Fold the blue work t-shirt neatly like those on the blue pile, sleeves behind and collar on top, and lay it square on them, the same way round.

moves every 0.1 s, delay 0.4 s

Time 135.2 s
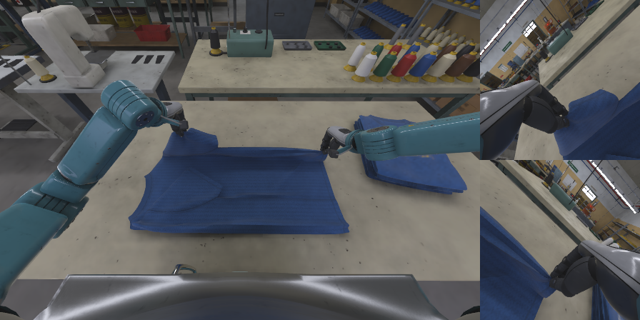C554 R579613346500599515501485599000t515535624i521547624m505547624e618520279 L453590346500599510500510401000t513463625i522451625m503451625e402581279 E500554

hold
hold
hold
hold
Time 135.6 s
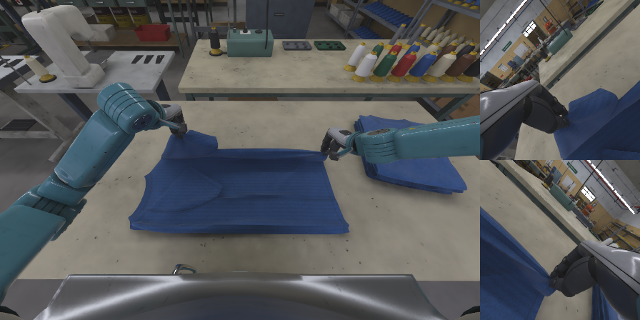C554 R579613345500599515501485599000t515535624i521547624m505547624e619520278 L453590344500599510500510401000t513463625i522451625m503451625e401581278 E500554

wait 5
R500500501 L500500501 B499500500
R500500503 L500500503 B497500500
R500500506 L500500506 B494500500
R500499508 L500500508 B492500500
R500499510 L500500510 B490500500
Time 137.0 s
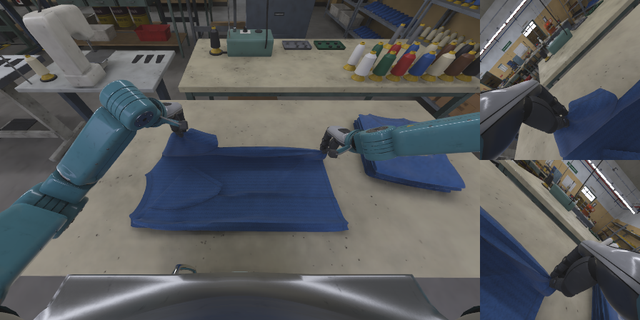C554 R579613348500599515501485599000t515535624i521547624m505547624e618520279 L453590346500600510500510400000t513463625i522451625m503451625e402581279 E500554

R500500515 L500500515 B485500500
R500500515 L500500515 B485500500
R500500514 L500500514 B486500500
R500500514 L500500514 B487500500
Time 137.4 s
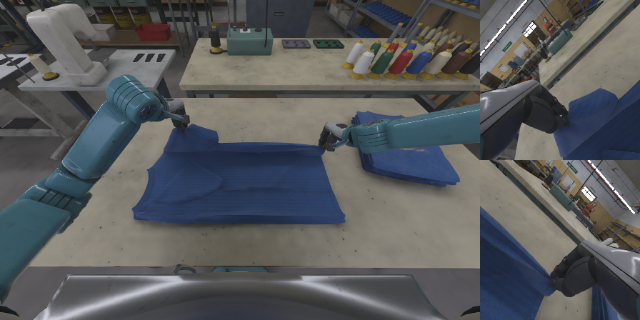C554 R579613353500599515501485599000t515535624i521547624m505547624e615520282 L453590352500599510500510401000t513463625i522451625m503451625e404580281 E500554

R500500513 L500500513 B489500500
R500499511 L500499510 B490500500
R500500508 L500500508 B492500500
R500500506 L500500506 B494500500
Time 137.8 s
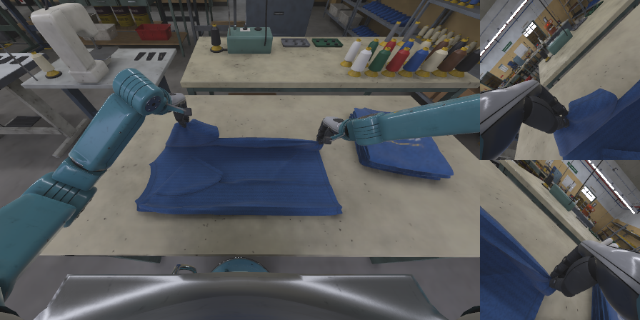C554 R579613360500599515501485599000t515535624i521547624m505547624e611520286 L453591358500599510500510401000t513463625i522451625m503450625e406579284 E500554

R500500504 L500500504 B496500500
hold
hold
hold
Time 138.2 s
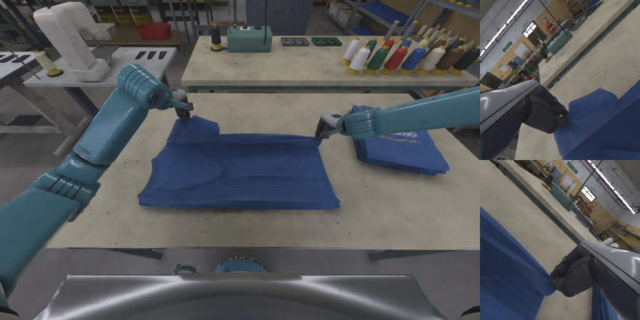C554 R579613364500599515501485599000t515535624i521547624m505547624e608520288 L453590363500599511500511401000t513463625i522451625m503450625e408578286 E500554

hold
hold
hold
hold
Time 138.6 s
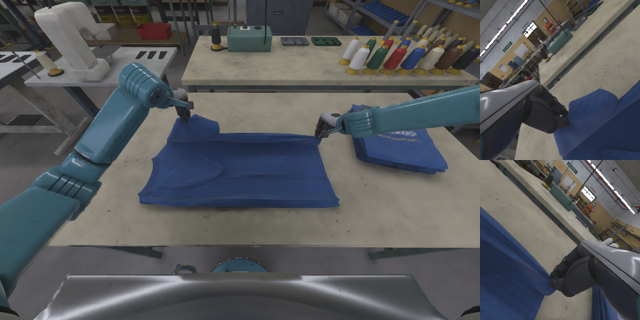C554 R579613365500599515501485599000t515535624i521547624m505547624e608520289 L453590364500599511500511401000t513463625i522451625m503450625e409577286 E500554

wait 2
R500499498501500500500 L500499497502500500500
R500499496503500500500 L500497493503500500500
R500499494505500500500 L500495489505500500500
R500498493507500500500 L501495486507500500500
R500497491508500500500e514508488 L501496483509500500500
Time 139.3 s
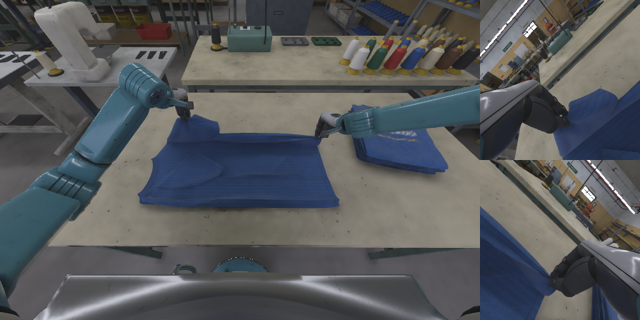C554 R579613365500599515501485599000t515535624i521547624m505547624e608520289 L453590364500599511500511401000t513463625i522451625m503450625e409577286 E500554

R500497489509500500500e512506489 L500497481509500500500
R500498489510499500500e510508491 L500499479509500500500
R500502489510499500500e508508493 L500501479509500500500
R500502491509500500500i497482491e506507495 L500502480509500500500
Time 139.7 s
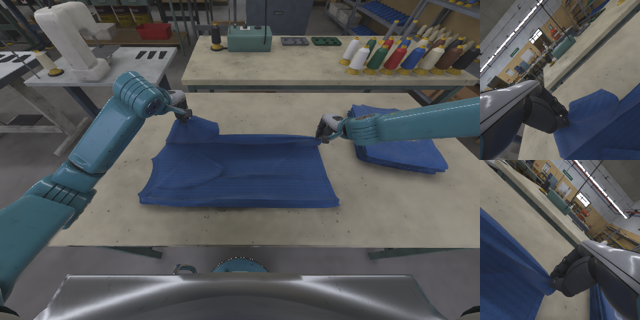C554 R579613363500597523501477597000t515535624i521547624m505547624e612523285 L454589359500598520500520402000t513463625i522451625m503450625e406580282 E500554

R500501490509500500500e504507496 L500504480508500500500
R500503490509500500500e500505500 L500507480508500500500
R500503491509500500500t503528488m500491495e497501504 L501508481508500500500
R499505491507500500500e493500508 L500510483507500500500
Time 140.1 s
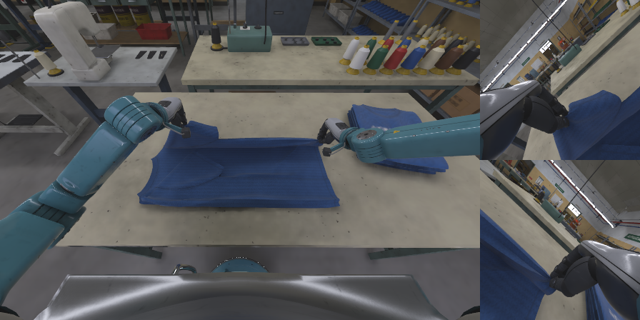C554 R579612359500593537500463593000t515535624i521547624m505547624e617526281 L454588351500594534500534406000t513463625i522451625m503450625e401583274 E500554

R500503494507500500500t503529488e492497509 L500508486506500500500
R500502495505500500500m501492496e491499509 L500506489504501500500
R500503496503500500500e492499508 L500506492503500500500
R500502499502500500500e495498505
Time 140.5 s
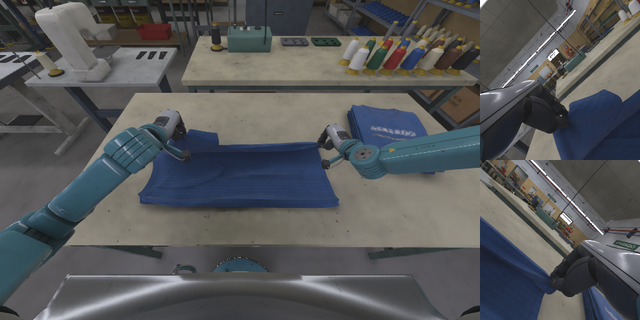C554 R579613355500587549500451587000t515534624i521546624m504546624e617528281 L454591343500590545500545410000t513463625i522451625m503450625e397587265 E500554

L500502499
hold
hold
hold
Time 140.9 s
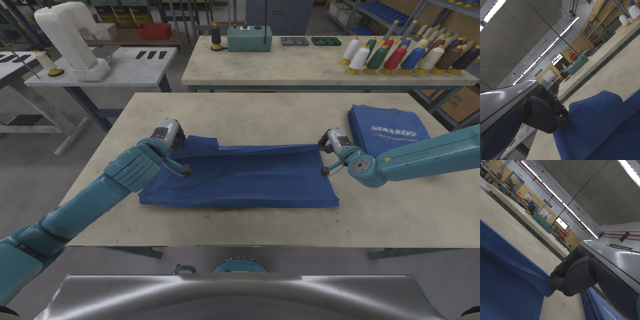C554 R579614353500584554500446584000t515535624i521546624m505546624e614527285 L454593339500587550500550413000t513462625i522451625m502450625e394589258 E500554

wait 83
R500499500 L500498502
R500499501 L500496504
R500498502499500500500 L501494506
R500497503 L501492507
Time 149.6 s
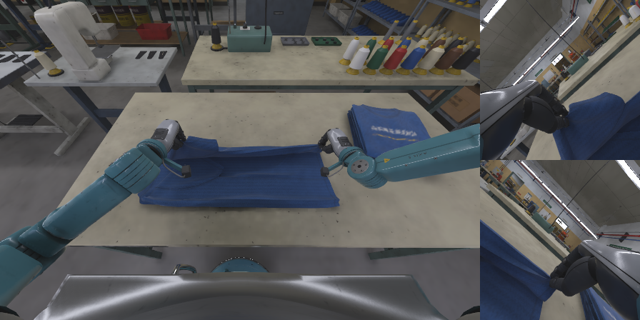C554 R579614353500584555500445584000t515535624i521546624m505546624e613527285 L454593339500587550500550413000t513462625i522451625m502450625e394589258 E500554

R500496503499500500500 L500489510
R500496504499500500500 L500488512
R500495504498500500500 L501488513
R500495504 L501488512
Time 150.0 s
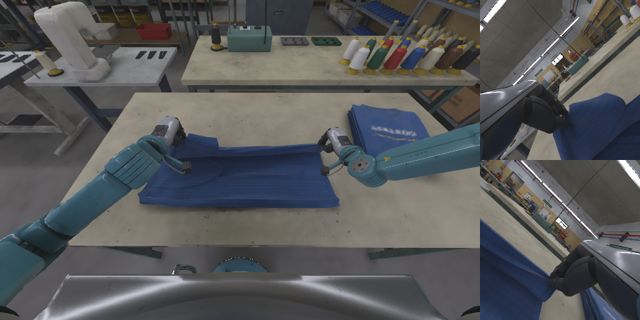C554 R579613354500584554500446584000t515535624i521546624m505546624e613527285 L454591341500587550500550413000t513462625i522451625m502450625e395589259 E500554

R499495504499500500500 L500488512
R500495504499500500500 L500487513
R500494504 L500487513500501500500
R500493504499500500500 L500486513
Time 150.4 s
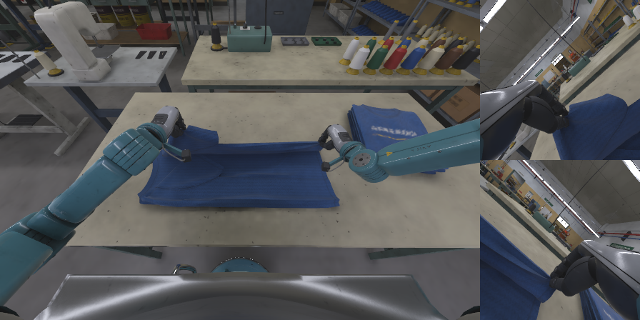C554 R579611355500585552500448585000t515535624i521547624m505546624e613525285 L454586346500587550500550413000t513462625i522451625m502450625e397588264 E500554

R500492505 L500486514
R500493505499500500500 L500488514
R500496504 L500492513
R500498504 L500496513
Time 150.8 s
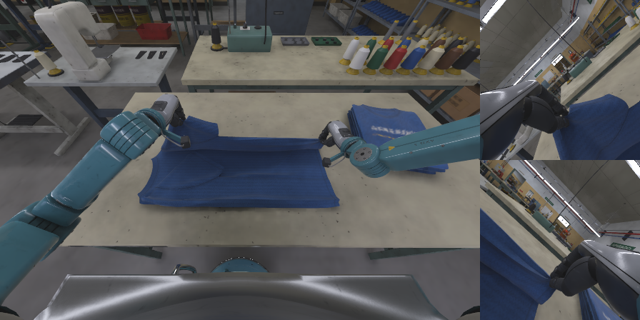C554 R579609357500586551500449586000t515535624i521547624m505546624e613523285 L454581351500587550499550413000t513462625i522451625m502450625e399586270 E500554

R500500504 L500501513
R500501504 L500505513e502497504
R500503504 L500508513
R500504504 L499511513
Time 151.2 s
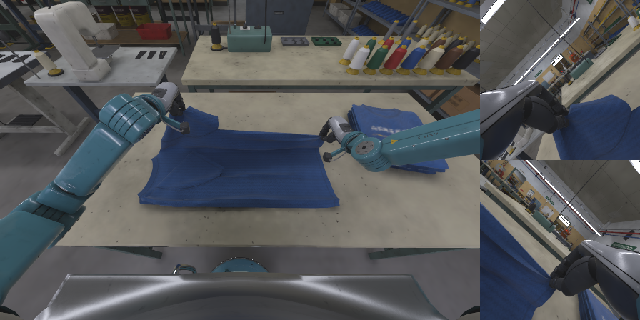C554 R579607359500587550500450587000t515535624i521547624m505546624e612520285 L454577357500587550499550413000t513462625i522451625m502450625e401583275 E500554

R500505503 L500513511
R500505502 L500513509
R500504502 L500511507
R500503502 L500508505
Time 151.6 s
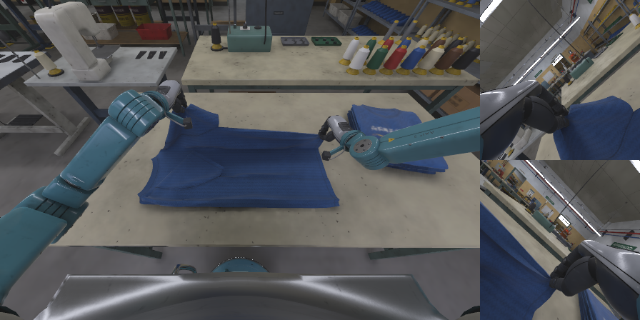C554 R579608361500587550500450587000t515535624i521547624m505546624e612521286 L454579363500587550499550413000t513462625i522451625m502450625e402582277 E500554

L500505502
hold
hold
hold
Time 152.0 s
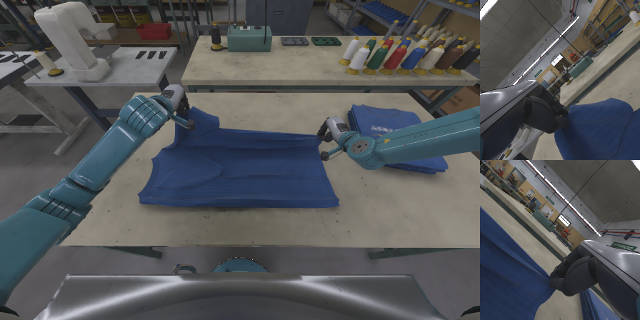C554 R579609362500587550500450587000t515535624i521547624m505546624e611523287 L454584367500587550499550413000t513462625i522451625m502450625e403584276 E500554

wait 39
R500501499 L500502498
R500502498 L500504496
R500502497 L500506494
R500503497 L500507492
R500504497499500499500 L500510489
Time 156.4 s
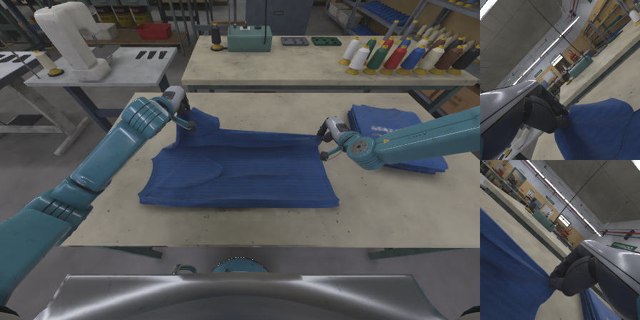C554 R579610362500586550500450586000t515535624i521547624m505546624e611523287 L454585367501587550499550413000t513462625i522451625m502450625e403584276 E500554

R500504496e498500502 L500512487
R500503496e498500501 L500513487e495505489
R500504495e499502501 L500512487
R501504495 L500512487
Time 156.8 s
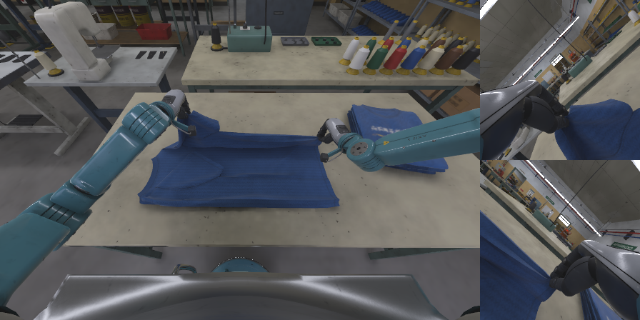C554 R579611361500587550500450587000t515535624i521547624m505546624e611524287 L454587364501587550499550413000t513462625i522451625m502450625e403586274 E500554

R501505495 L500513487
R500504496 L500513487
R500504496 L500513487
R500504495 L500513487
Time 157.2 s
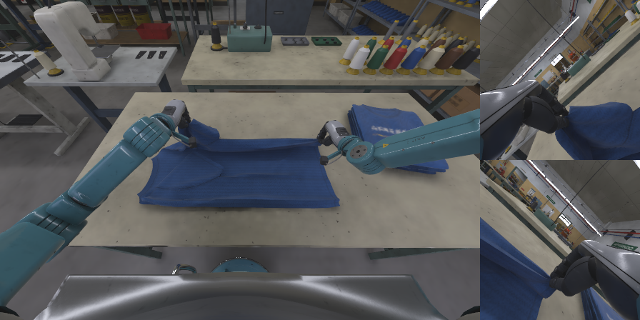C554 R579612359501587550500450587000t515535624i521547624m505546624e611524287 L454592359501587550499550413000t513462625i522451625m502450625e401588269 E500554

R500504495 L501513487
R500504496 L501512487
R500504496 L500513487
R500504496 L499513487
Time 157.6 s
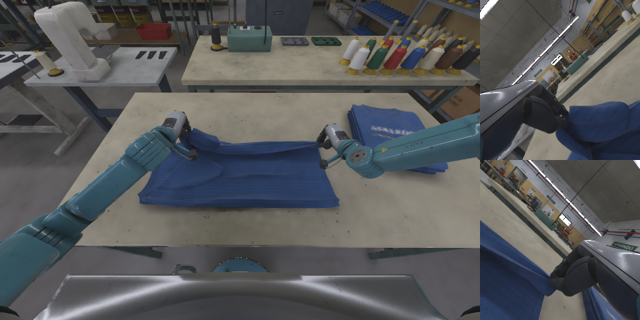C554 R579614357501587549500451587000t515535624i521547624m505546624e611525287 L454598353501587550499550413000t513462625i522451625m502450625e399590263 E500554

R500504496e498501502 L500512487
R500504495e497500503 L500512487
R500504495e495499504 L500513487e497502489
R500504495e495499504 L500513487e497501489
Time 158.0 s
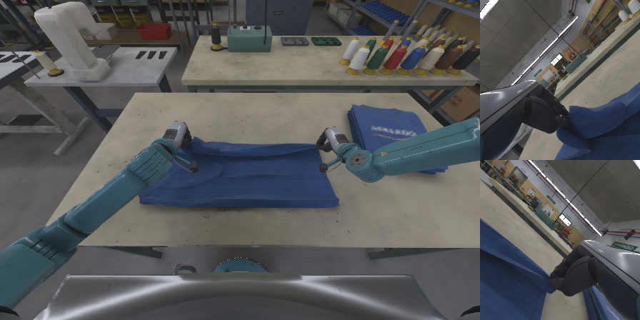C554 R579616355501587549500451587000t515535624i521547624m505546624e612527287 L454603348501587550499550413000t513462625i522451625m502450625e398593257 E500554

R500504495e495499504 L500512487499499501500e498501489
R500506494499500500500e495500504 L500513487
R500505494498500500500e496499503 L500513487498500500500
R500505493498501500500e499500501 L500513487
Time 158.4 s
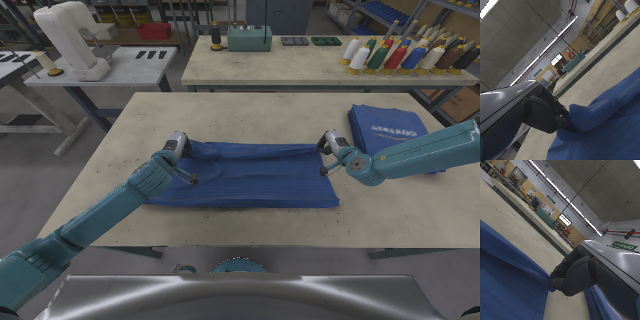C554 R579617353501587549500451587000t515535624i521547624m505546624e611527288 L454609342501587550499550413000t513462625i522451625m502450625e397594252 E500554

R500505493498501500500e499500501 L500513487498500500500
R500505493498500500500e496499503 L500512487
R500504493e496499503 L500511487499500500500
R500503494499500500500e496499503 L500509487499500500500
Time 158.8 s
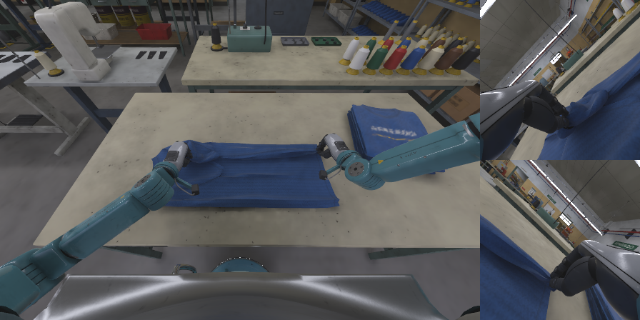C554 R579620351501588548500452588000t515535624i521547624m505546624e609527289 L454614336500587549500549413000t513462625i522451625m502450625e396595247 E500554

R500504495 L500507489499500500500
R500503496499500500500 L500506492499500500500
R500502497 L500504494499500500500
hold
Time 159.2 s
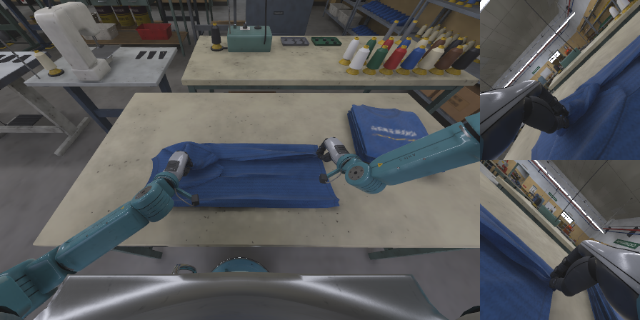C554 R579622348501589546500454589000t515535624i521547624m505546624e608527290 L454620331500588547500547412000t513462625i522451625m502450625e395595242 E500554

R500500499 L500501499
hold
hold
hold
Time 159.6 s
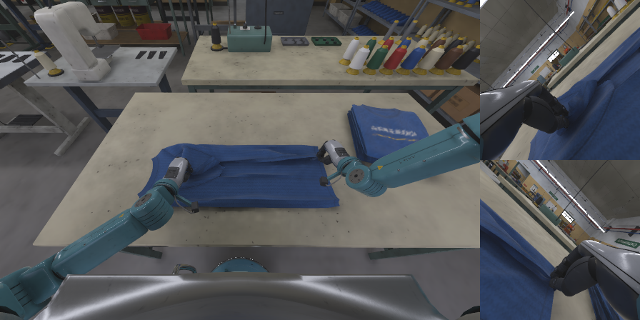C554 R579623346501589545500455589000t515535624i521547624m505546624e607527291 L454622327500589546500546411000t513462625i522451625m502450625e394595239 E500554

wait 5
Rt502520492i498490495m499499498 Lt505479491i498511495m502503498
Rt501503498i500510501m499514501 Lt503499498i499491501m501489500
Rt500489500i501522501m499524501 Lt502516500i500479501m501482501
Rt501485501i503523500m500523501 Lt502520501i500476500m501478501
Rt500485501i501518499 Lt501519501i499482499m501486500
Rt500493501i500507500 Lt500508500i499492499m500492500
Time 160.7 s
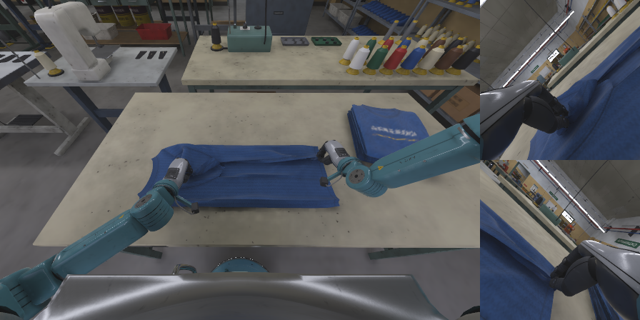C554 R579623346501589545501455589000t515535624i520547625m505546624e607527290 L454622327500589546500546411000t513462625i522451625m503450625e394595239 E500554

Rt500498500 Lt500502500m500498500
Lm500499500
Lt500499500
hold
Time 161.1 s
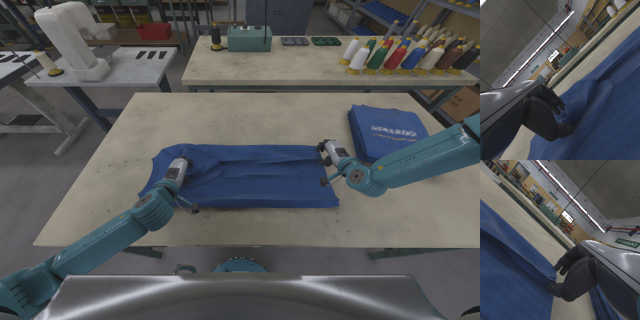C554 R579623346501589545500455589032t515523624i521571625m504570625e607527290 L454622327500589546500546411036t515479625i522428626m504428626e394595239 E500554

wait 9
R504499500499500500500 L500495499498500500500
R509497499498500500500 L500489497496500500500
R514493499497500500500e517493484 L499482497493500500500
R517490498496500500500e522492478 L497479497491500500500
R518484498494500501500e522486475 L492476501489500500500
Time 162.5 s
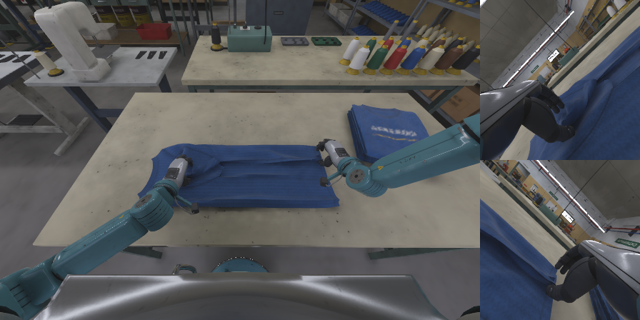C554 R579623346501589545500455589036t515521624i521572625m504572625e607527290 L454622327500589546500546411040t515481625i521426625m504426625e394595239 E500554

R517479499492499501500 L487475506487500500500
R515474499491499500500 L481475512487500500500
R513472498491500500500 L477477516487500500500
R509474497491500500500e500471484 L475480516489500500500
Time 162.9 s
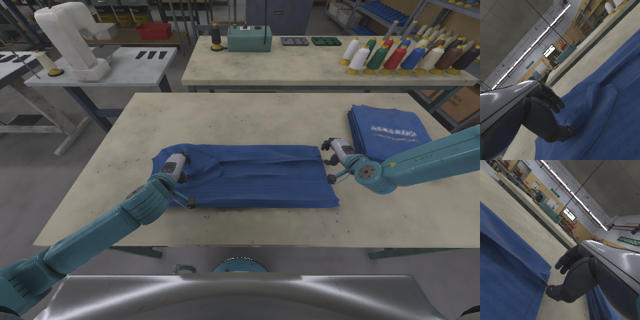C554 R585621345501591541501459591036t515521624i521572625m504572625e613524285 L454616325500593537500537407040t515481625i521426625m504426625e393593244 E500554

R506477497492500500500e496473488 L475483514491500500500
R504479496492500500500e491472492 L474486513493500500500
R504479496493500499500e490474493 L472487513495500500500
R503481495494501499500e491476492 L471489512495500500500
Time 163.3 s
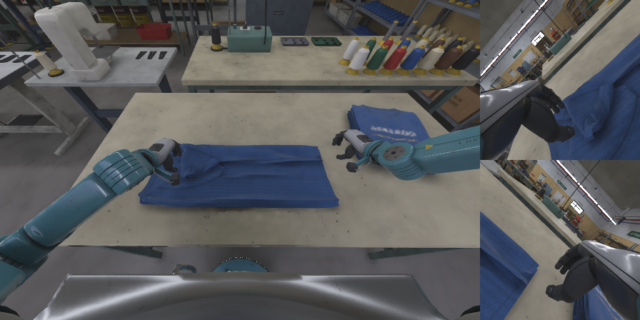C554 R591611344500595530500470595036t515521624i521572625m504572625e618512276 L446606329500598519500519402040t515481625i521426625m504426625e389586254 E500554

R503483495494501500500 L471491511495500500500
R503486495494500500500 L473493510496500500500
R502489496495500500500 L476495509497500500500
R501492497496500500500e494490497 L481497507497500500500
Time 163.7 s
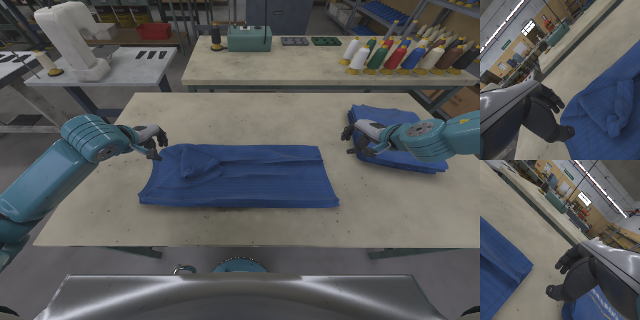C554 R593601342500598519500481598036t515521624i521572625m504572625e615501271 L435599334500600508499508400040t515481625i521426625m504426625e384579259 E500554

R501495498 L486499505
R500498499499500500500 L492500502
hold
L500500500
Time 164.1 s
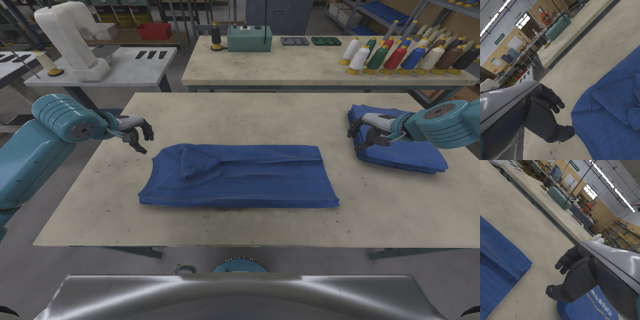C554 R594595339500599511500489599036t515521624i521572625m504572625e611492269 L423596338500600502499502400040t515481625i521426625m504426625e380573259 E500554

hold
hold
hold
L501500501499502500500t500505500i500495500m500495500
